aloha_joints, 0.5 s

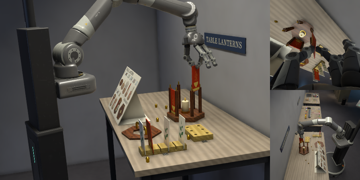R joints -9 41 -37 78 -1 75 23, 688 -188 304, 4 -11 -99, 30 -95 12, 0, tips 0 -12 175, 30 98 175, 0 9 177, -30 96 176. Torso joints 851. Base. Camera -483 -1592 614, 48 85 -23, 86 -50 -6
[-0.152, 0.719, -0.642, 1.362, -0.010, 1.309, 0.404, 0.00, 0.000, -0.012, 0.175, 0.030, 0.098, 0.175, 0.000, 0.009, 0.177, -0.030, 0.096, 0.176, 0.851, 0.000, 0.000, 0.000]

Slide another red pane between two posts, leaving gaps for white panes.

[-0.160, 0.753, -0.629, 1.414, 0.039, 1.199, 0.442, 0.00, 0.000, -0.002, 0.171, 0.030, 0.098, 0.176, 0.000, -0.007, 0.170, -0.030, 0.096, 0.176, 0.851, 0.000, 0.000, -0.001]
